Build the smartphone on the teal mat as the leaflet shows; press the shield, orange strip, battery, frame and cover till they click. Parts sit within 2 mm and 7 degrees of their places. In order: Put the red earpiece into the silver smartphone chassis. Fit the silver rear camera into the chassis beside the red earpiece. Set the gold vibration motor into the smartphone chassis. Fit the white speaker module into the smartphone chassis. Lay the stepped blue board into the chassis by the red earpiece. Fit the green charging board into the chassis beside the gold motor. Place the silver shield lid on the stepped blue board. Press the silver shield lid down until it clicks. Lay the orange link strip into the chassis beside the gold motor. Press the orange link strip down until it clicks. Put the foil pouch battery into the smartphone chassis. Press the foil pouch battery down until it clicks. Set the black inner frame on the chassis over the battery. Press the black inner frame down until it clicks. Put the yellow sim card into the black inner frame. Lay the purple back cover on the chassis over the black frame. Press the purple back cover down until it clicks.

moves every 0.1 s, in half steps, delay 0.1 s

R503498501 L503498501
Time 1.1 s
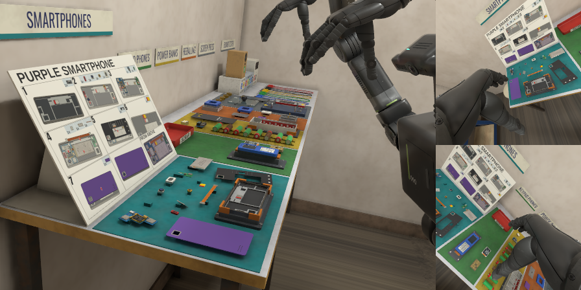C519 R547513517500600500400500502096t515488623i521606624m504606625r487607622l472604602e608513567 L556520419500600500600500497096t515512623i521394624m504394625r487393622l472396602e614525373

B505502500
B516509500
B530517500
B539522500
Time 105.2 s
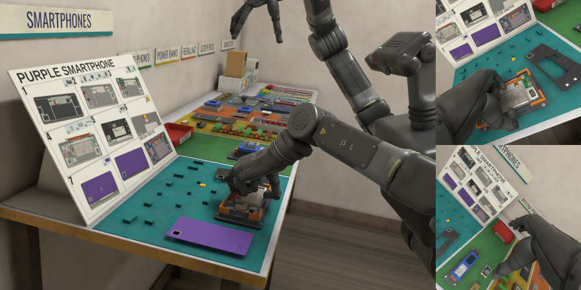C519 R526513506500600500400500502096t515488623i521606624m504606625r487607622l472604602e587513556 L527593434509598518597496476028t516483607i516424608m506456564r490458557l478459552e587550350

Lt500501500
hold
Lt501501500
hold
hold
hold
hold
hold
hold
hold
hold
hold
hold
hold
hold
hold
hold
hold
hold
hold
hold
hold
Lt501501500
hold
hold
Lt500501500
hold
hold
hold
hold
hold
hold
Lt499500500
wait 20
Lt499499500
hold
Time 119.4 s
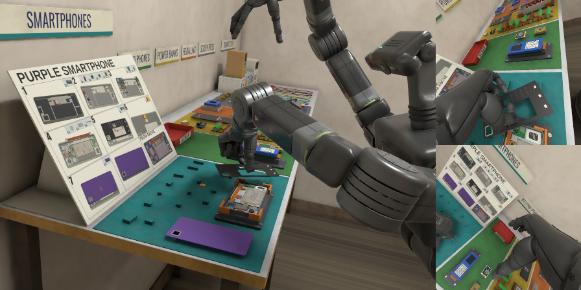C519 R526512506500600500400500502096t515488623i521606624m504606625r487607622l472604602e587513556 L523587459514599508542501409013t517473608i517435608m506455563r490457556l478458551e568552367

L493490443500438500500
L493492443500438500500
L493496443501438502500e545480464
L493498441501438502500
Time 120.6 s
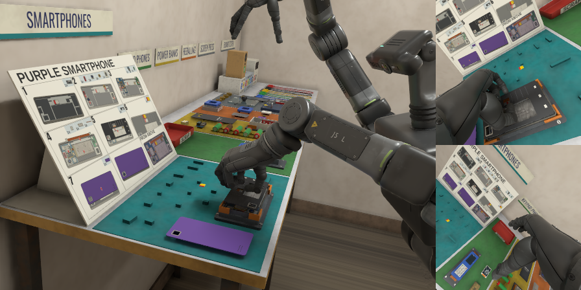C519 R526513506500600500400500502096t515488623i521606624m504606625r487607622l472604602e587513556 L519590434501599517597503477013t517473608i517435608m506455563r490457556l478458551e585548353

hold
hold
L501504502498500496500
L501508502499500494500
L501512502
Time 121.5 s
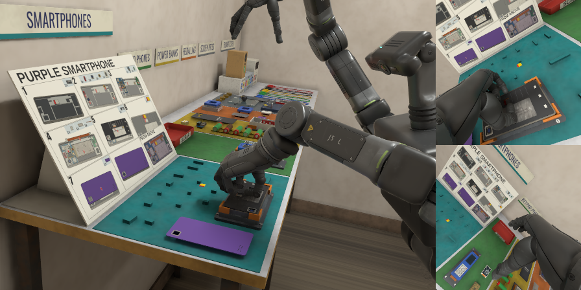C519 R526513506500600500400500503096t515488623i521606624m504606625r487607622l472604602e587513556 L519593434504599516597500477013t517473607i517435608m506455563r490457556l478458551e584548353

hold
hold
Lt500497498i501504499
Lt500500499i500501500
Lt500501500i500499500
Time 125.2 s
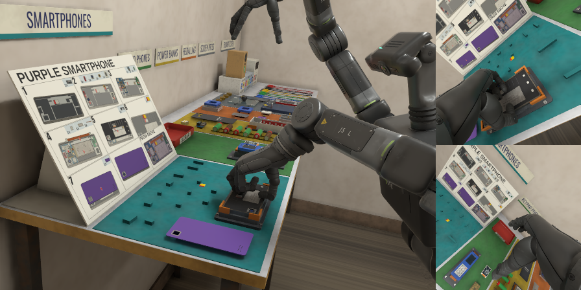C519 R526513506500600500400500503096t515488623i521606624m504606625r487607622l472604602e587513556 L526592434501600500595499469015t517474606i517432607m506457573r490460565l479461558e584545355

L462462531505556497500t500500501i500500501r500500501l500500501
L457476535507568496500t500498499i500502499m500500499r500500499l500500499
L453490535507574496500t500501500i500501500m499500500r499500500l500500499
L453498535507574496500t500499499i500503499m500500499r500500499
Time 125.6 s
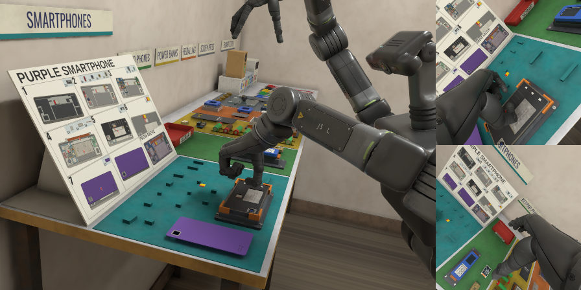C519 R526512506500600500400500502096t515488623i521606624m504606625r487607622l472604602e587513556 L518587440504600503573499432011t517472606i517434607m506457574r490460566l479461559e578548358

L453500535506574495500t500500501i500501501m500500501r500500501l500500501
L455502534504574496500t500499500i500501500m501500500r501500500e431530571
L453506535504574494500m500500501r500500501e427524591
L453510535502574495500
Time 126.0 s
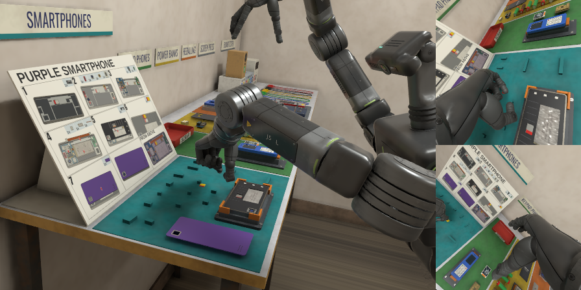C519 R526513506500600500400500502096t515488623i521606624m504606625r487607622l472604602e587513556 L508588447511599503531499405010t517471606i518435607m507457574r490460566l479461560e565554371

L455514536502570495500
L458518532502564495500
L466520526500550496500
L478524518499532498500
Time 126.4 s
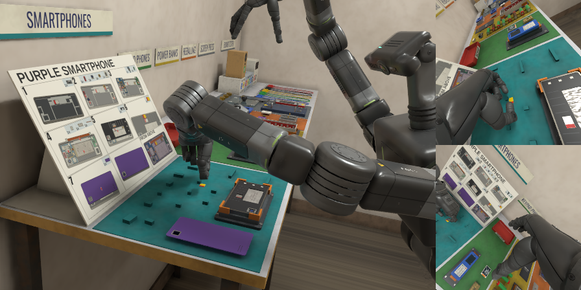C519 R526513506500600500400500502096t515488623i521606624m504606625r487607622l472604602e587513556 L500592454516599499488500401010t517471606i518435607m506457574r490460566l478461560e553559396

L491522509500516500500
L498514501
hold
hold
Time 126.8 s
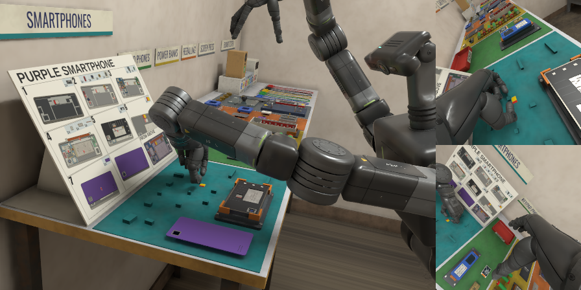C519 R526512506500600500400500502096t515488623i521606624m504606625r487607622l472604602e587513556 L498595455516599498480501402010t517471606i518435607m506457574r490460566l478461560e551561402

L502498499
hold
L504502498
L510508497
L512514496498502501500
L511514499
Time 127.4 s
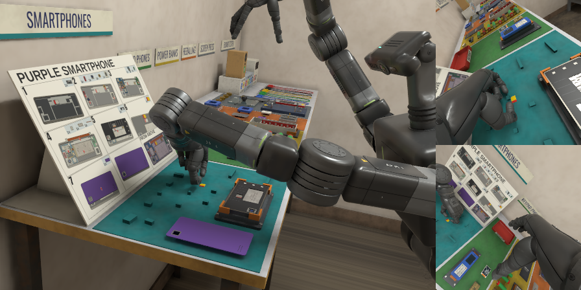C519 R526513506500600500400500502096t515488623i521606624m504606625r487607622l472604602e587513556 L499596455516599497481500402010t517471606i518435607m506457574r490460566l478461560e552562400

L508512498
L504510500
L504506498
L503502501
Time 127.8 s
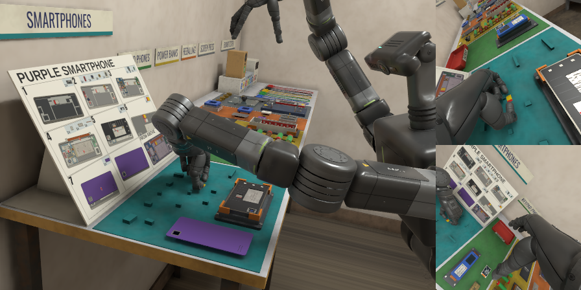C519 R526513506500600500400500502096t515488623i521606624m504606625r487607622l472604602e587513556 L499599454515599496480500402010t517471606i518435607m506457574r490460566l478461560e552563399

Lt500500501i500500501
Lt500499501i500501501
Lt500495501i500504501
Li500505500
Li501505500
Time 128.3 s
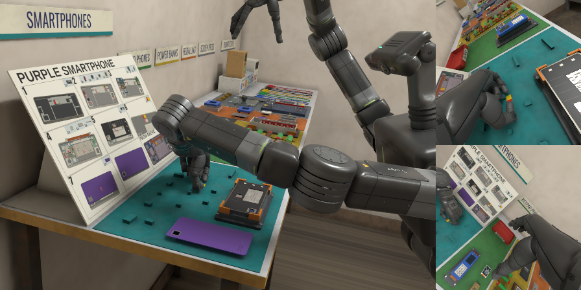C519 R526513506500600500400500502096t515488623i521606624m504606625r487607622l472604602e587513556 L500599454515599497480500402007t517469607i518437608m506457574r490460566l478461560e552563399

Li501505500
Lt500498500i500505500
Li500503500
Lt500500498i500502498m500500499r500500499l500500499
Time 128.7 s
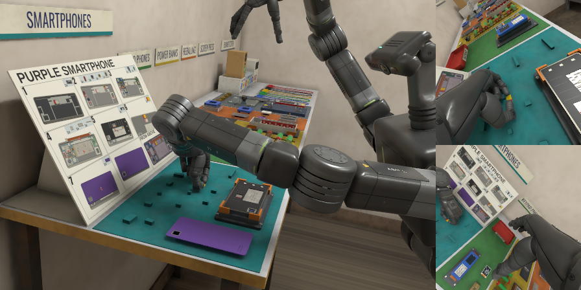C519 R526513506500600500400500502096t515488623i521606624m504606625r487607622l472604602e587513556 L500599454515599497480500402003t517467607i518442609m506457574r490460566l478461560e552563399

L502502499t501498498i501504497m500500497r500500497l501500497
hold
Lt501496499m500500497r500500497l501499497
Lt500497499m500500497r500500497
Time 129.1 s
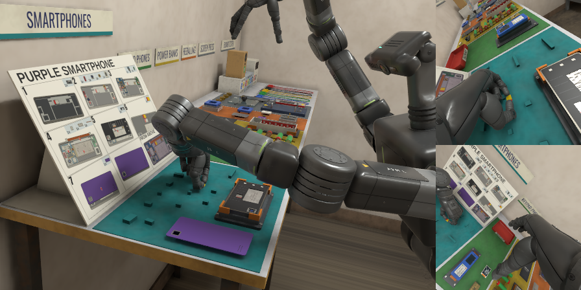C519 R526513506500600500400500502096t515488623i521606624m504606625r487607622l472604602e587513556 L499599454515599497480500402003t518467606i518441608m506457571r490460563l479461557e552563399

Li501505498m500500497r500500497l500500498
Lm500500497r500500497l500500498
L504496498
L504488498m500500497r500499498l500499498
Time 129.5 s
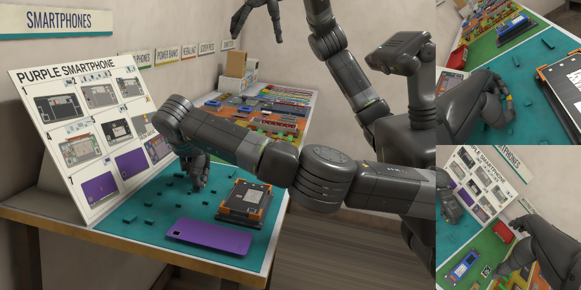C519 R526513506500600500400500502096t515488623i521606624m504606625r487607622l472604602e587513556 L499599454515599496480500402003t518467606i519441608m506457567r490460560l479460554e552563399

L507476496
L513462491i500504498m500499498e505478493
L524456477500502500500t500498498i500503499m500499500r500499499e512472474
L539456458500504500500m500500501r500499501l500500501e517480449
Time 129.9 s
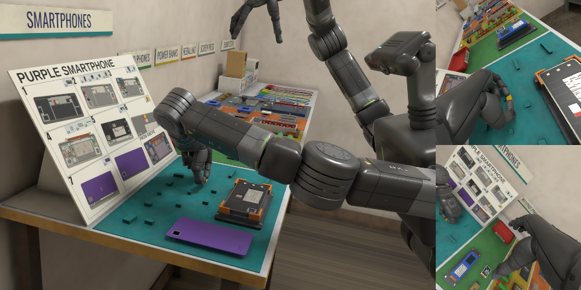C519 R526512507500600500400500502096t515488623i521606624m504606625r487607622l472604602e587513556 L502593452515599496479500402003t518467607i518442608m506456565r490459558l479459553e553559396

L554464443500504500500m500500502e523488426
L564474432500506500500m500500502
L566486431500506500500
L561498438500506500500i501504498l501500501
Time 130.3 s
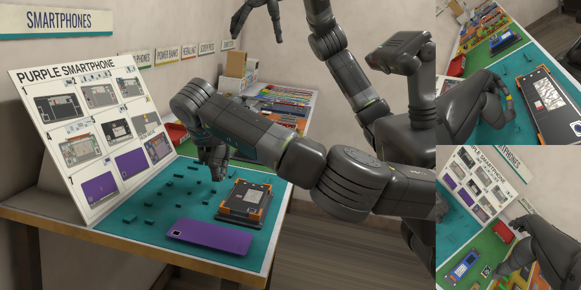C519 R526513506500600500400500502096t515488623i521606624m504606625r487607622l472604602e587513556 L513588440515599496476499403003t518467606i518441609m506456567r490458559l478459554e559558379

L547508452
L529516469
L516516487
hold
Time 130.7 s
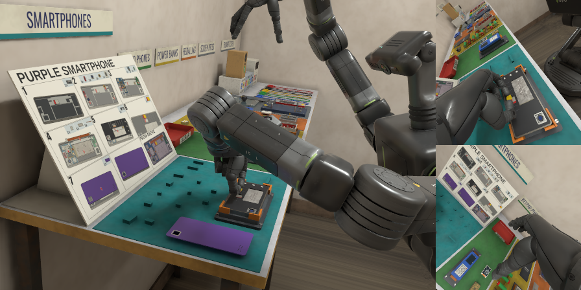C519 R526512506500600500400500502096t515488623i521606624m504606625r487607622l472604602e587513556 L520591433514599495474499403003t518467606i519441609m506456567r490458560l479459554e564560370

L503502501
Lr500500501
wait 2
L502500499502500499500
L502504499506498499500
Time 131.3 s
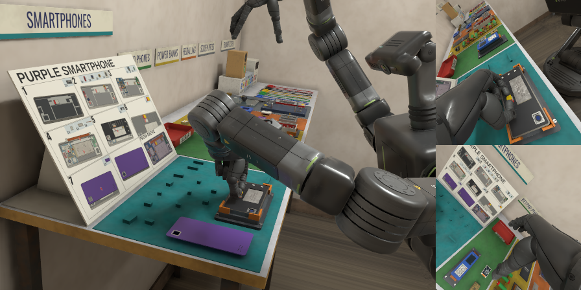C519 R526513506500600500400500502096t515488623i521606624m504606625r487607622l472604602e587513556 L520591433515599495474499403003t518467606i519441609m506456567r490458561l479459555e564561370

L502506499
L502506499
hold
hold
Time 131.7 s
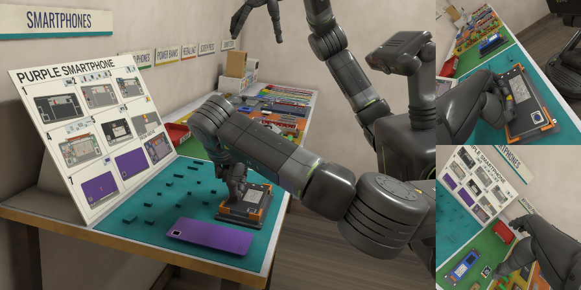C519 R526513506500600500400500502096t515488623i521606624m504606625r487607622l472604602e587513556 L520593432515599498475502403003t518467606i519441609m506456567r490458561l479459555e565562369

hold
L501498502500500496500t499499499m500500501
L501498502499500489500
hold
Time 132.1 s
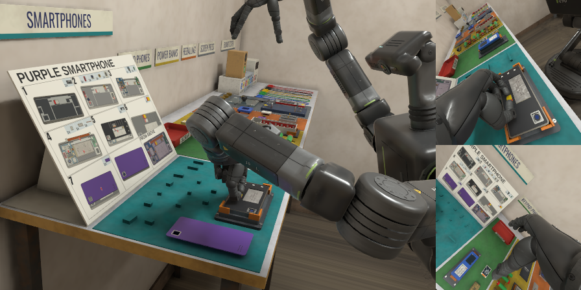C519 R526512506500600500400500502096t515488623i521606624m504606625r487607622l472604602e587513556 L520593433518598498475503403003t517467606i519441609m506456568r490458561l479459555e564562370

L501498502
hold
hold
Lt500499500i500502499
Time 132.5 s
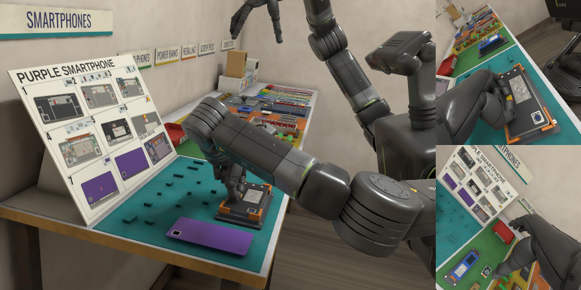C519 R526513506500600500400500502096t515488623i521606624m504606625r487607622l472604602e587513556 L520593433520598498475503403003t517467606i519441609m506456568r490458561l479459555e564562370

Lt501500500i500501500
Lt500501500i500499500
Lt500502500i500498500
Lt500503500i500496500
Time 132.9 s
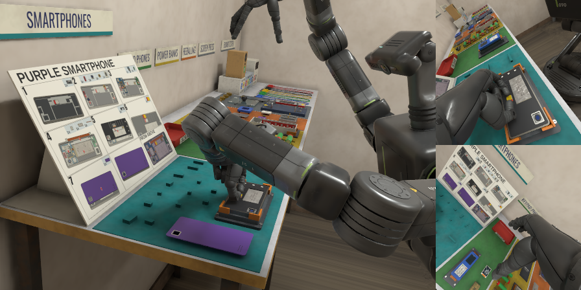C519 R526513506500600500400500502096t515488623i521606624m504606625r487607622l472604602e587513556 L520593433520598498475503403005t517468606i518441609m506456568r490458561l479459555e564562370

Lt500503500i500495500m500500501r500500501l500500501
hold
hold
hold
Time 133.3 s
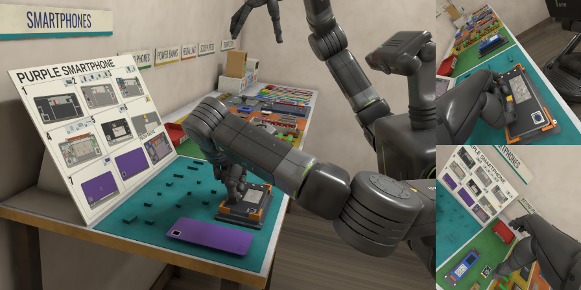C519 R526513506500600500400500502096t515488623i521606624m504606625r487607622l472604602e587513556 L520593433520598498475503403010t517471606i518436609m506456569r490458562l479459556e564562370

hold
L503494501
L499490498498500501500
L486488489482498509500t500499500m500500501r500501501l500501501e493474517
L473494482469498518500i499501499m500500503r500501503e492460524
L478498487474498515500m500500504r500501503l500500502
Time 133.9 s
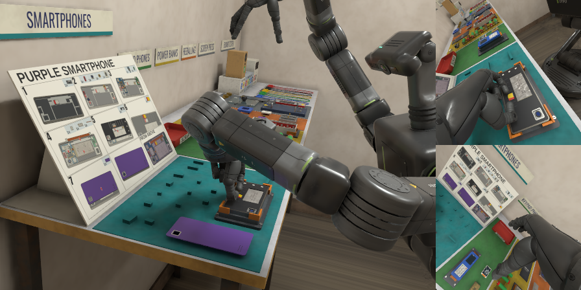C519 R526513506500600500400500502096t515488623i521606624m504606625r487607622l472604602e587513556 L517591430515598488476491403009t517470606i518436608m506456570r491459563l478460556e563558373

L493502495488500508500t500499500l500500502
Lr500500502
L502500499m500500501
Ll500500501
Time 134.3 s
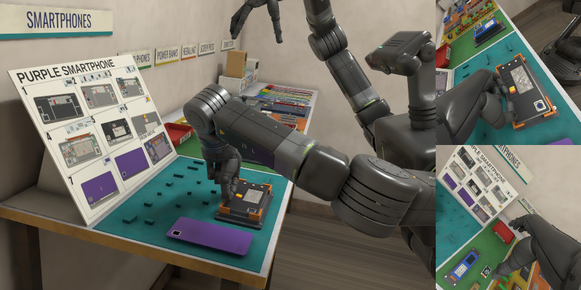C519 R526513506500600500400500502096t515488623i521606624m504606625r487607622l472604602e587513556 L515592429511598483477486404008t517469606i518436608m506456573r491459566l478460558e563557373

L504498500
L507498501m500500501l501501501
L509498500
L506498499
hold
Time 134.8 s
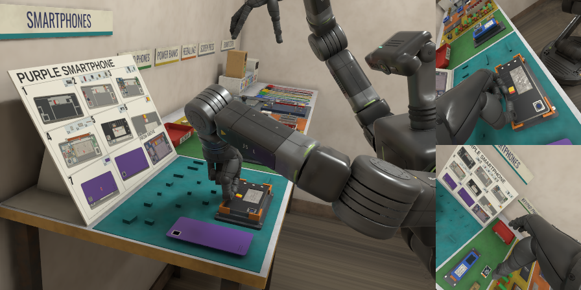C519 R526513506500600500400500502096t515488623i521606624m504606625r487607622l472604602e587513556 L516592429511598483477486404008t517469606i518436608m506456574r491459566l479461560e563557372

L503494501
L501490502
L501486502
L503488501
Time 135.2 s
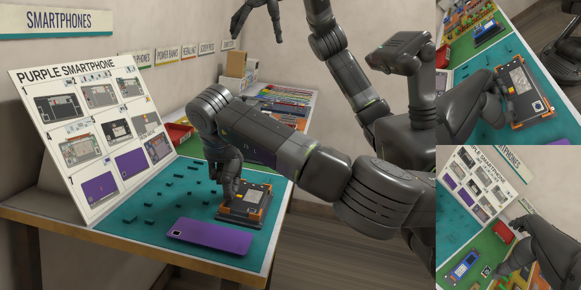C519 R526513506500600500400500502096t515488623i521606624m504606625r487607622l472604602e587513556 L516591429511598483477486404008t517469606i518436608m506456574r491459566l479461560e563557373

L503492501
hold
hold
hold
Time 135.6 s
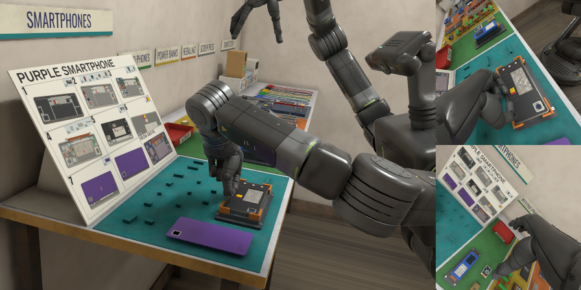C519 R526513506500600500400500502096t515488623i521606624m504606625r487607622l472604602e587513556 L516590429511598483477486404008t517469606i518436608m506456574r491459566l479461560e563556373

L503484501
L503468501
L503458501
L503458501
L502462499
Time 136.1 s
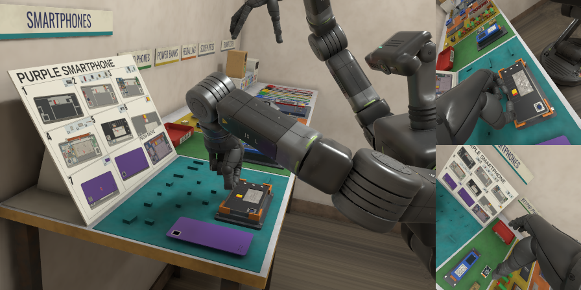C519 R526513506500600500400500502096t515488623i521606624m504606625r487607622l472604602e587513556 L516585429511598483477486404008t517469606i518436608m506456574r491459566l479461560e563554374

L501470502
L503484501
hold
hold
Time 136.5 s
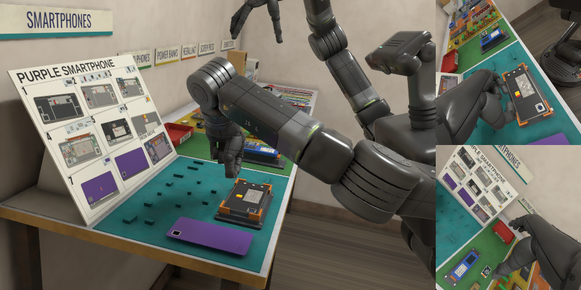C519 R526513506500600500400500502096t515488623i521606624m504606625r487607622l472604602e587513556 L516580429511598483477486404008t517469606i518436608m506456574r491459566l479461560e563552375

hold
Lt500501501i500499502m500500501
Lt501507509i499491511m499499511
Lt501523517i501476517m498491531
Lt501534515i504465513m497457546
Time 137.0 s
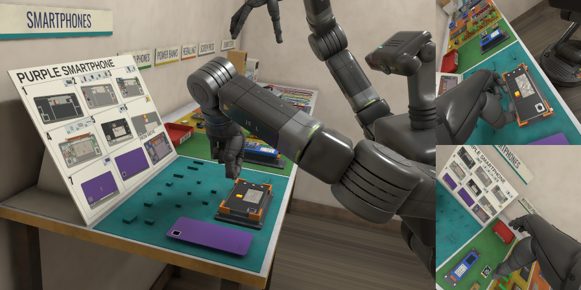C519 R526513506500600500400500502096t515488623i521606624m504606625r487607622l472604602e587513556 L516580429511598483477486404024t518479617i517424620m506456589r491459566l479461560e563552375

Lt498533506i506471504m500443536
Lt497520500i505485499m502458516
Lt497509499i503495499m503475502
hold
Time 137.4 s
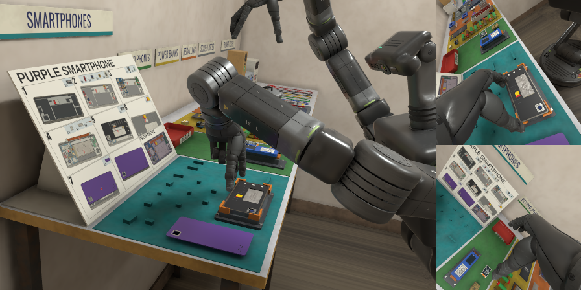C519 R526513506500600500400500502096t515488623i521606624m504606625r487607622l472604602e587513556 L516580429511598483477486404096t516512623i523395625m506400626r491459566l479461560e563552375

hold
L496486488503500501500t500495501i500506501m500504500
L491476473504502503500t500494501i500507501m500504500
L480478443510504506500t500493501i500506501m500504500e511498486
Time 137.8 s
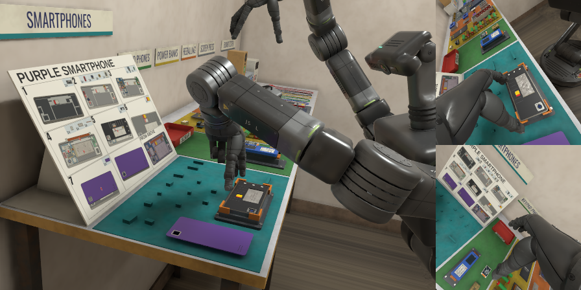C519 R526513506500600500400500502096t515488623i521606624m504606625r487607622l472604602e587513556 L515578427511598484476487404093t515508624i523400626m506398626r491459566l479461560e563552375

L473490415515504508500i500502500m500504500e512508476
L465510395518504509500t500499500i500499500m500499500e512518471
L466522396519506511500t500495501i500502500m500501500r499500499l500500499e506524477
L470544410516506510500t499500500i500501500m500502500r499500500l500499500e502532481
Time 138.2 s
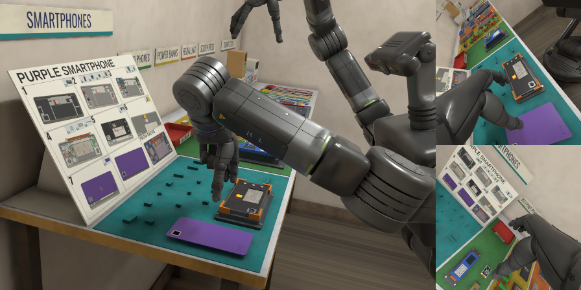C519 R526512506500600500400500502096t515488623i521606624m504606625r487607622l472604602e587513556 L508579409504600495474497404087t515503625i524402626m506399626r490459566l479461559e566554369

L476552429513504507500t500498500m500501500e498532487
L486548458506502504500t500494500i500502500m500503500r500500498l500500498
L495538482t500502500i500499500m500502500r500501500l500501500
L501518497r500500501
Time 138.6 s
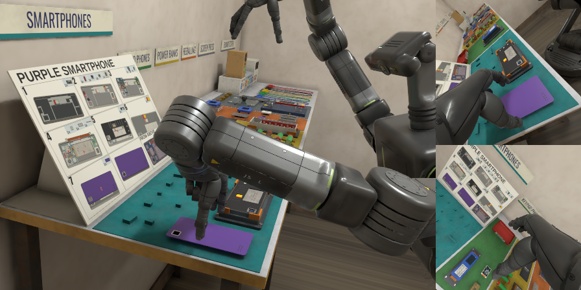C519 R526513506500600500400500502096t515488623i521606624m504606625r487607622l472604602e587513556 L504589398501600502472502404081t515499625i523404626m506403626r490460565l479461558e567560367

Ll500500501
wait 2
L502498504
hold
L503498505
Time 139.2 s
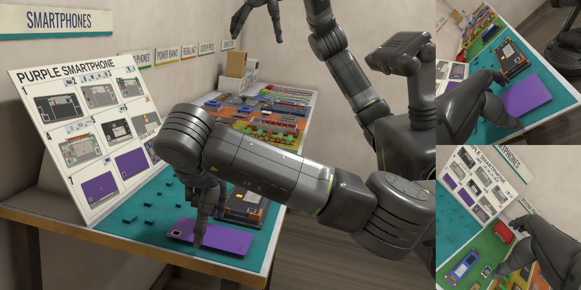C519 R526513506500600500400500502096t515488623i521606624m504606625r487607622l472604602e587513556 L504590398501600501472502404086t515504625i524402626m506403626r490460566l478461559e567561367

hold
hold
hold
L507502501
L509508500
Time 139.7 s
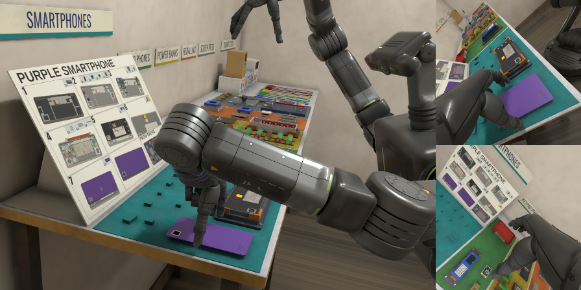C519 R526513506500600500400500502096t515488623i521606624m504606625r487607622l472604602e587513556 L504590399501600501472502404086t515504625i524402626m506403626r490460566l478461559e567561366

L511512499
L511514499
L507512501
L503510501
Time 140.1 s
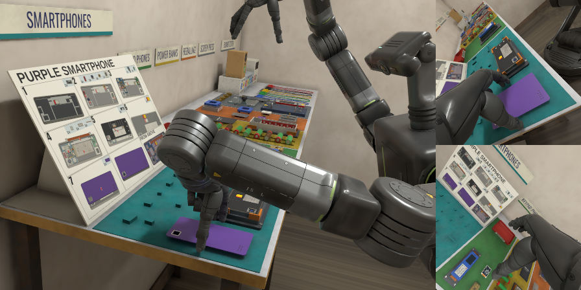C519 R526513506500600500400500502096t515488623i521606624m504606625r487607622l472604602e587513556 L506593398501600501472502404086t515504625i524402626m506403626r490460566l478461559e568563364

L503504501
hold
hold
Lt500495501i500502500m500502500r500500499l501500499
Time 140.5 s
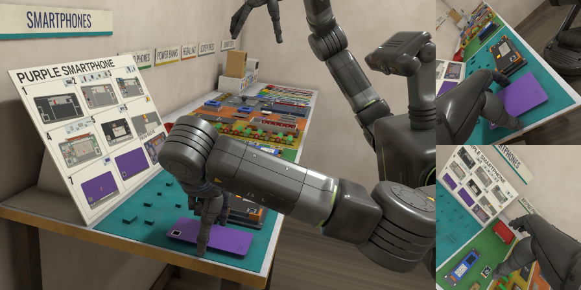C519 R526513506500600500400500502096t515488623i521606624m504606625r487607622l472604602e587513556 L506594398501600501472502404085t515504625i523403626m506403625r490460566l479461559e568563364

Lt501491501i500504501m500504500r500500497l501500497
hold
Lm500504500r500500497l501500497
Lt500494501i500502500r500500497l501499497
Lm500502500r500500497
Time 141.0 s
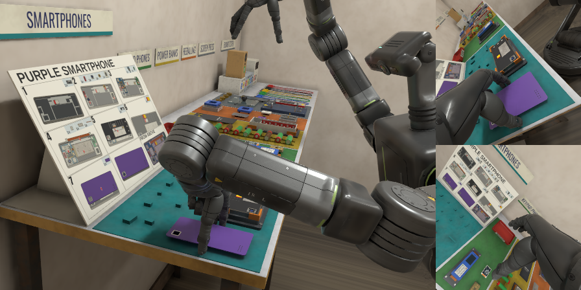C519 R526513506500600500400500502096t515488623i521606624m504606625r487607622l472604602e587513556 L506594398501600501472501404077t515499625i523407627m506408625r490460562l479461555e568563364

Li500502500r500500497l500500498
Lt500494500m500501500r500499497l500500498
Ll500500498
Lr500499498l500499498
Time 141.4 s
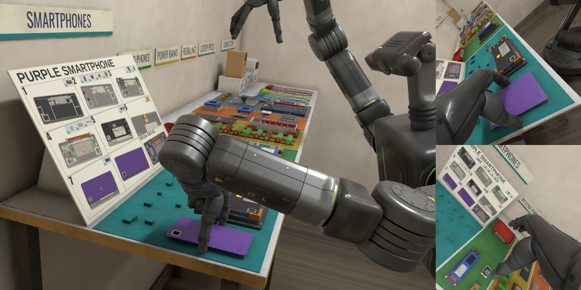C519 R526513506500600500400500502096t515488623i521606624m504606625r487607622l472604602e587513556 L506594398501600501472501404074t515497625i523408627m506409625r490459558l479460552e568563364

Lt501494500m500501500r500499498
Li500501500m500502500l500499499
Li500502499r500499499l500499499
Li500501499l500499500
Lt500499500i500498500m500498500r500501502l500500502
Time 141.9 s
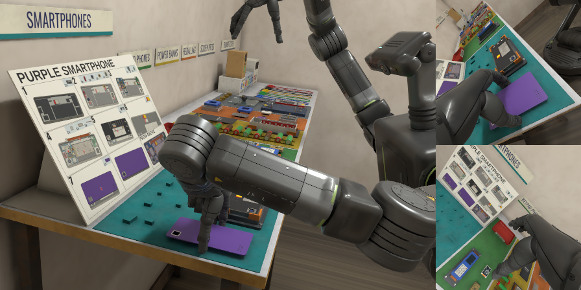C519 R526513506500600500400500502096t515488623i521606624m504606625r487607622l472604602e587513556 L506594398501600501472501404071t515497625i523410626m506410626r490458556l478458551e568563364

Lt500505500i500494500m500494500r500502506l500501503
Lt500507500i500494500m500493500r500501505l501502507
Lt500507499l500501504
Lt500506499r500500502
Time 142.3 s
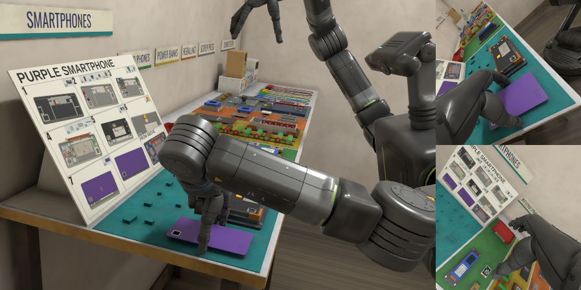C519 R526513506500600500400500502096t515488623i521606624m504606625r487607622l472604602e587513556 L506594398501600501472501404083t515502625i523403626m506404625r490459562l478460557e568563364

L503496501t500504499r500500502l500500502
L501490502m500498500
L501484502t500499500r500500502
L497480504r500500502
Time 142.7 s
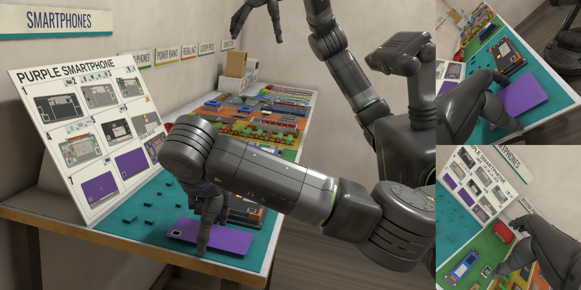C519 R526513506500600500400500502096t515488623i521606624m504606625r487607622l472604602e587513556 L506593398501600501472502404088t515506624i523403626m506402625r490460564l478460559e568563364

L494480505l501501501
L494482505
L496488504
hold
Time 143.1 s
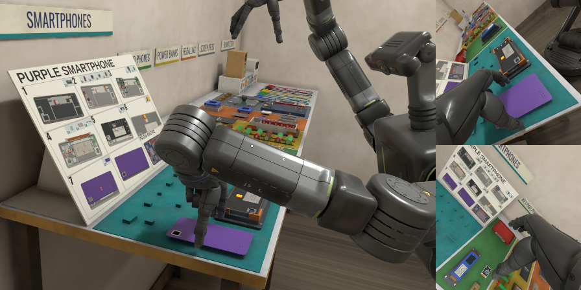C519 R526512506500600500400500502096t515488623i521606624m504606625r487607622l472604602e587513556 L504590399501600501472502404086t515504624i523403626m506402625r490460566l479461560e567561366

L501496502
hold
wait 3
L499508503
L497518504501500502500
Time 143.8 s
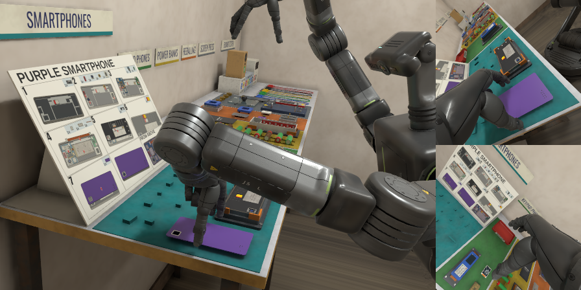C519 R526512506500600500400500502096t515488623i521606624m504606625r487607622l472604602e587513556 L504591399501600501472502404086t515504624i523403626m506402625r490460566l479461560e566561367

L499522503
L501516502
hold
L504500503
